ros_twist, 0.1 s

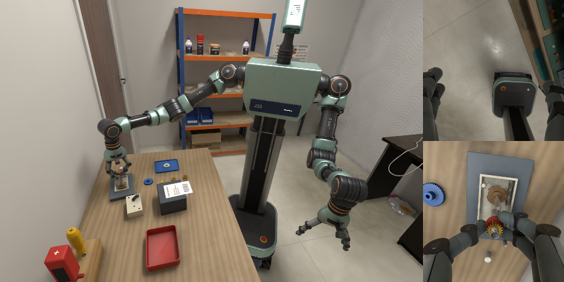R 487 -635 81, 0 0 -100, 74 -67 0, 14, tips 0 -17 145, 12 15 146, -12 14 146. L 551 229 85, 0 0 -100, 0 -100 0, 126, tips 0 75 145, 12 -74 147, -12 -74 147. Base. Camera 1087 -51 724, -83 -21 -52, -28 96 5

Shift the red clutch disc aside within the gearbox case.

right_twist: {linear: {x: 0.002, y: 0.001, z: -0.023}, angular: {x: 0.00, y: 0.00, z: 0.00}}
right_gripper: {position: 0.000}
right_thumb: {thumb_x: 0.000, thumb_y: 0.000, thumb_z: 0.000}
right_index: {index_x: 0.000, index_y: 0.000, index_z: 0.000}
right_middle: {middle_x: 0.000, middle_y: 0.000, middle_z: 0.000}
left_twist: {linear: {x: 0.000, y: 0.000, z: 0.000}, angular: {x: 0.00, y: 0.00, z: 0.00}}
left_gripper: {position: 0.126}
left_thumb: {thumb_x: 0.000, thumb_y: 0.000, thumb_z: 0.000}
left_index: {index_x: 0.000, index_y: 0.000, index_z: 0.000}
left_middle: {middle_x: 0.000, middle_y: 0.000, middle_z: 0.000}
cmd_vel: {linear: {x: 0.000, y: 0.000}, angular: {z: 0.00}}
